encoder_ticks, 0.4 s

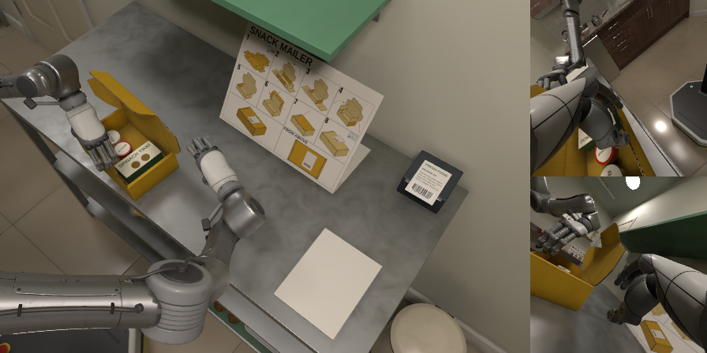R joints 48 51 -93 70 35 53 29, 659 -185 948, 28 72 -64, 23 60 77, 49, tips 13 18 134, 25 83 135, 7 83 136, -11 84 131. L joints 34 30 -44 107 74 -79 -38, 502 39 936, -8 0 -100, 18 98 -1, 49, tips 13 -19 134, 25 -84 136, 6 -83 135, -11 -84 132. Torso joints 873. Base. Camera 277 -711 1872, 41 33 -85, 62 -78 0
2597,2630,987,2847,2446,2646,2377,49,13,18,134,25,83,135,7,83,136,-11,84,131,2436,2387,1551,3269,2895,1144,1611,49,13,-19,134,25,-84,136,6,-83,135,-11,-84,132,873,0,0,2048

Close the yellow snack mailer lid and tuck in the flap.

2545,2666,1050,3002,2455,2533,2301,49,14,18,134,25,83,135,7,84,136,-11,84,131,2429,2387,1553,3256,2902,1151,1594,51,13,-17,134,25,-84,136,6,-84,135,-11,-84,132,873,0,0,2048
